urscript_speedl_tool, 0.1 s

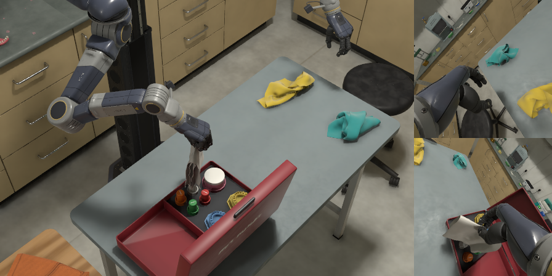R -26 1324 1164, 0 100 0, 100 0 -5, 0, tips 16 44 122, 24 57 125, 6 56 125, -10 43 56, -22 42 51. L 482 1370 1688, 0 100 0, -61 0 79, 39, tips 15 -20 124, 23 -74 125, 6 -74 125, -10 -40 66, -21 -39 60. Base. Camera 2353, 0 74 67, 100 0 0

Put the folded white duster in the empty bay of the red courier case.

speedl(in_tool([-0.101, -0.117, -0.004, -0.01, 0.00, 0.55]), a=5) # right
rq_move(255) # right
set_thumb([0.000, 0.000, 0.000]) # right
set_index([0.000, 0.000, 0.000]) # right
set_middle([0.000, 0.000, 0.000]) # right
set_ring([0.000, 0.000, 0.000]) # right
set_little([0.000, 0.000, 0.000]) # right
speedl(in_tool([0.000, 0.000, 0.000, 0.00, 0.00, 0.00]), a=5) # left
rq_move(149) # left
set_thumb([0.000, 0.000, 0.000]) # left
set_index([0.000, 0.000, 0.000]) # left
set_middle([0.000, 0.000, 0.000]) # left
set_ring([0.000, 0.000, 0.000]) # left
set_little([0.000, 0.000, 0.000]) # left
set_base([0.000, 0.000, 0.00])
